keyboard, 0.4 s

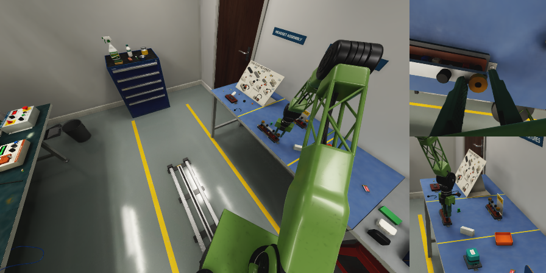R 575 831 719, 0 100 -1, 80 0 -60, 34. Base. Camera 892, 0 76 65, 100 0 0

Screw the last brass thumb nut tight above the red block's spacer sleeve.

> e10 x12
